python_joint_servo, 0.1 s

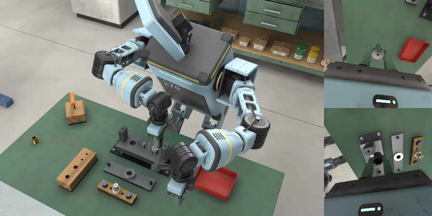R joints 136 -3 -96 85 109 -86 -12, 429 94 183, 0 -1 -100, 99 14 0, 25. L joints 130 38 -90 65 -84 102 -54, 620 314 225, 0 0 -100, -99 -13 0, 31. Torso joints 395. Base. Camera 1160 609 1212, -60 -41 -69, -57 82 0
right.servo_j([2.380, -0.048, -1.678, 1.487, 1.909, -1.493, -0.205])
right.gripper.move(0.025)
left.servo_j([2.275, 0.655, -1.564, 1.134, -1.469, 1.775, -0.946])
left.gripper.move(0.031)
torso.move(0.395)
base.move(0.000, 0.000, 0.000)

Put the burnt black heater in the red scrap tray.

right.servo_j([2.381, -0.057, -1.678, 1.478, 1.910, -1.496, -0.205])
right.gripper.move(0.020)
left.servo_j([2.275, 0.661, -1.563, 1.134, -1.469, 1.774, -0.951])
left.gripper.move(0.026)
base.move(0.002, 0.014, 0.060)
